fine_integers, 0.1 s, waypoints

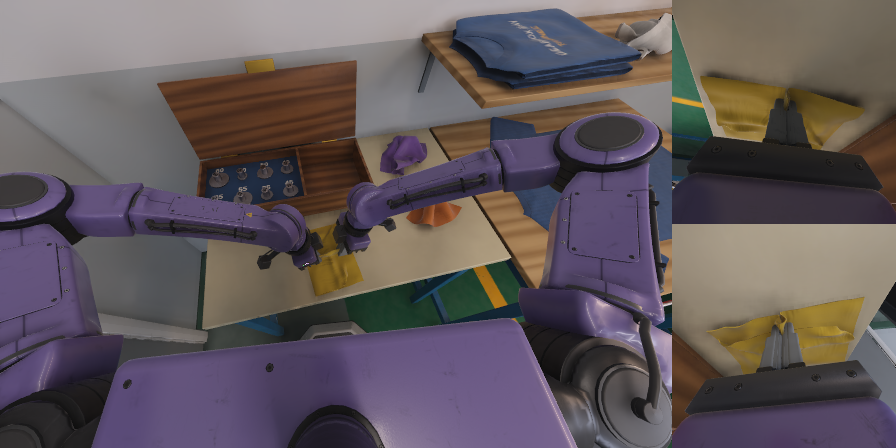R 367 -50 17, -5 24 -97, -98 -22 0, 5. L 350 28 17, 6 -24 -97, 98 22 0, 5. Base. Head -6 60. Camera 116 -7 607, 50 -5 -87, -10 -100 0
36738,-4994,1655,-23196,18563,2906,452,35013,2818,1688,18406,22893,-2267,457,0,0,0,-984,10501

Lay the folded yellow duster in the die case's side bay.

36754,-5007,4029,-23121,18623,2890,578,35126,2823,3978,18441,22883,-2264,600,-22,0,-6,-1114,10472
